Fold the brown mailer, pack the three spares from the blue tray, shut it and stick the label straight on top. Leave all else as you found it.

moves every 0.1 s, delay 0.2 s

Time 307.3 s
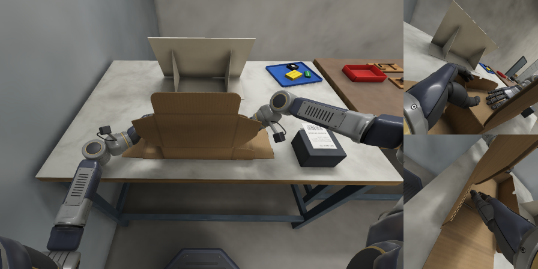C550 R535636349504600501400504505030t556604574i527644597m504653602r482645598l460623585e606561294 L470615355598522503500516401039t517477625i523424625m506422624r490459563l479460557e416624252 E500550

L503504497496505500500t498514502i501492500m500494501r500500497l501499498
L503505497t497514501i501494500m499495501l500500498
Rm500480518 L503506498t497511501i500496501m499496501r500499498l500500498
Lt497509500i500497500
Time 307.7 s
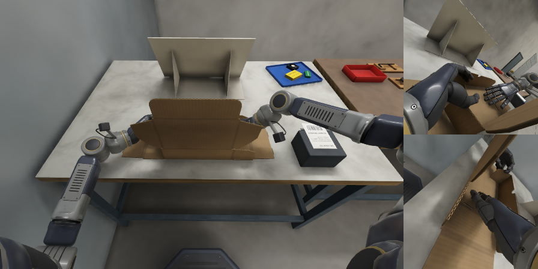C550 R535636349504600501400504505030t556604574i527644597m504653602r482645598l460623585e606561294 L470615354598521496493512401045t518478624i523418625m507418624r490459560l479460555e413623254 E500550

L502505499t498506500m498498500r499499501l500500501
Lt498504500m498498500r499500503l500500502
Lt498504500i500499500l500500503
Rm501480517 Li500499500r500501503l500501502
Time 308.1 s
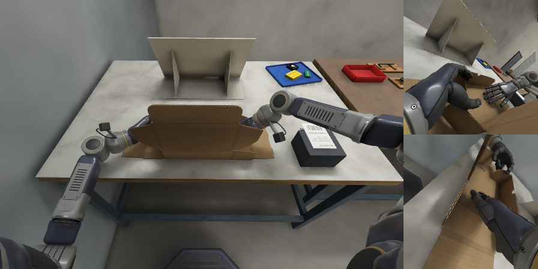C550 R535636349504600501400504505030t556604574i527644597m504653602r482645598l460623585e606561294 L470615353598521495492512401061t517490625i524414625m508414625r490459559l479460554e413623254 E500550

Lt498490499i500518500m498517500l501501502
L504505500t499477497i499524498m498522498r500500501l501500501
L505505501t500466493i498527496m498526495r500499498l500499499
L505505501t502465489i498520495m497523493l500500498
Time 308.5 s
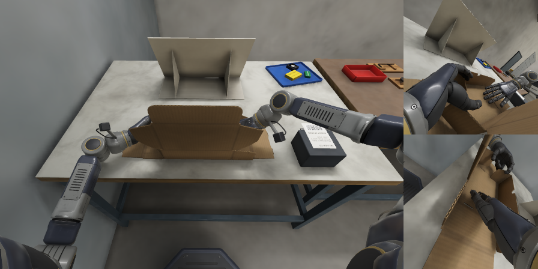C550 R535636349504600501400504505030t556604574i527644597m504653602r482645598l460623585e606561295 L470615354598521495492512401059t517490625i524417626m508416625r490460562l478461557e413623254 E500550

L504505501500500500500t502474490i499515496m498518494r500500497l501500498
L504505500t501485494i499511497m498515496r500499497l501499498
L503505500i499511497m498512497l501499498
L503505500t500491497m499510498r500499497l500500498
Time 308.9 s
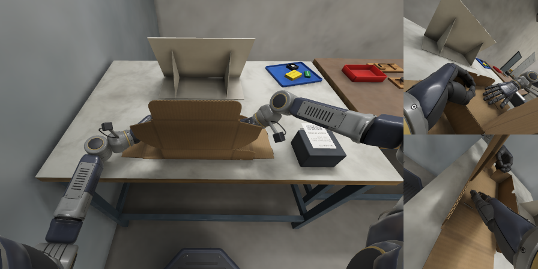C550 R535636349504600501400503505030t556604574i527644597m504653602r482645598l460623585e606561294 L472615354598522495492513401000t518453617i523444622m507442621r490459560l479460555e414623255 E500550

L503506500t501492497i499509497m499507498l500500498
L504506500t500496499i499505498m499503500r500499498
L504506500499500499500t499501501i499502499m499499501r500499498l500499498
L505506500t499505503i499500500m500497502
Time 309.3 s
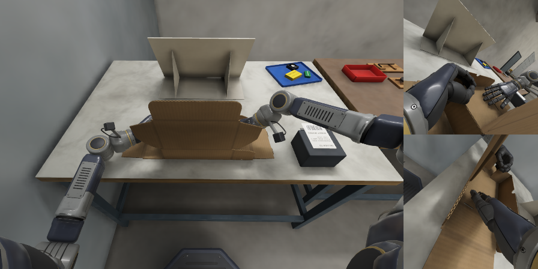C550 R535636349504600501400504505030t556604574i527644597m504653602r482645598l460623585e606561294 L473616355597522495492513401000t517452618i523446623m507447621r490458557l479460553e414623256 E500550

L505507500t498508504i500499501m500496502l500499499
L505507500499499499500t498509503i500498501m500496502
L506506500t498509503i500498501m500496502r500500501l500500501
L506506499i500497501r500501502l501501502
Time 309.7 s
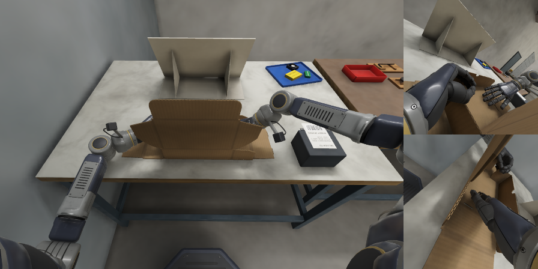C550 R535636349504600501400504505030t556604574i527644597m504653602r482645598l460623585e606561295 L475616355598522495492514401000t517457621i523444624m507445623r490457556l478458551e415623256 E500550

L506507498500500499500t498507502m499497501r500501504l501501503
Rm501481517 L505507498t497506501i500498500m499497500r500501504l501501503
L505507498500499499500t497506501m499498500r500501504l500501503
Rm501481516 L506507498500498498500r500501503l500501503
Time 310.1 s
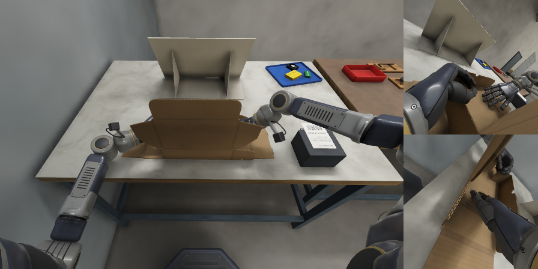C550 R535636349504600501400503505030t556604574i527644597m504653602r482645598l460623585e606561294 L476616356597522496493514401005t518462623i523441625m507442625r490458558l479459553e415623256 E500550

L506508498t497506501r500501503
L506508499500499498500m500499501l501500502
L506508499i501499501r500500502
Rm501481517 L505508498500499498500
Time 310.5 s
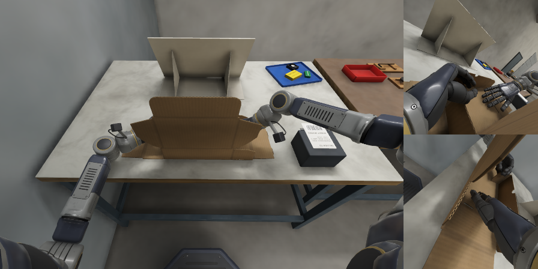C550 R535636349504600501400504505030t556604574i527644597m504653602r482645598l460623585e606561294 L478616356598522497494515401008t519463624i523440625m507440624r490459562l478460556e416624256 E500550

Ll500500501
hold
hold
R498489498e492481508 L503508498498500498500r500500501e502501496
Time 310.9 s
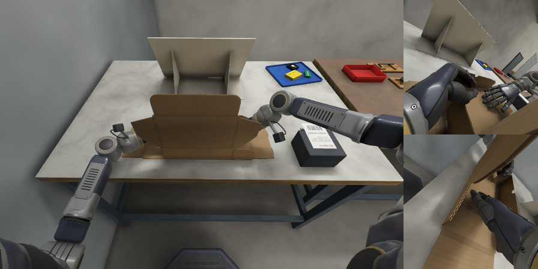C550 R535636349504600501400504505030t556604574i527644597m504654601r482645598l460623585e606561294 L478616356597522499495516401010t519464624i524439626m507439625r490459564l479460558e416624256 E500550

R497472499m501480518e493471507 L503508498497500498500
R510469500499500496500m501484513e502475497 L502508498497499498500t496505500
R526475500499501500500m500506495 L502508498
R539481500499502502500m499516486 L502508498498500498500
